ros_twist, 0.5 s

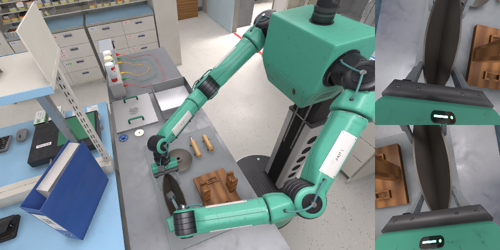R 719 101 83, -1 43 -90, 100 -1 -1, 72. L 719 256 84, 0 -43 -90, -100 0 0, 73. Base. Camera 751 574 942, -20 -67 -72, -94 34 -6

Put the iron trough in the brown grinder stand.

right_twist: {linear: {x: -0.006, y: 0.001, z: 0.033}, angular: {x: 0.00, y: 0.00, z: 0.00}}
right_gripper: {position: 0.062}
left_twist: {linear: {x: -0.007, y: 0.002, z: 0.034}, angular: {x: 0.00, y: 0.00, z: 0.00}}
left_gripper: {position: 0.063}
cmd_vel: {linear: {x: 0.000, y: 0.000}, angular: {z: 0.000}}
